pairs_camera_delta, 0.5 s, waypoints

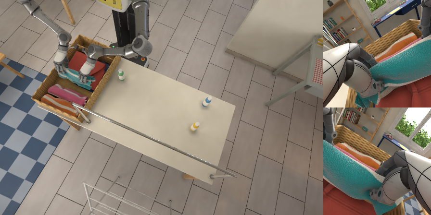R -702 -273 1402, -10 58 81, -35 74 -58, 18, tips 16 34 134, 25 69 135, 6 69 135, -11 66 132. L -560 -210 1395, -29 50 81, 35 -73 58, 16, tips 16 -37 133, 25 -69 135, 6 -70 135, -11 -66 132. Base. Camera 2218, 10 -34 -93

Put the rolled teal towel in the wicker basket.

R: position x=-11 y=+29 z=+22 rotation rx=-1.3 ry=-0.2 rz=-0.1 grip=-15 thumb thumb_x=+1 thumb_y=+10 thumb_z=-3 index index_x=-1 index_y=-6 index_z=-2 middle middle_x=+0 middle_y=-3 middle_z=-2 ring ring_x=+0 ring_y=-3 ring_z=-1 | L: position x=-11 y=+29 z=+22 rotation rx=-1.0 ry=-0.7 rz=+0.1 grip=-15 thumb thumb_x=+0 thumb_y=-6 thumb_z=-2 index index_x=-1 index_y=+6 index_z=-2 middle middle_x=+0 middle_y=+2 middle_z=-1 ring ring_x=+0 ring_y=+1 ring_z=-1 | base forward=+0 left=+0 turn_left=+0.0
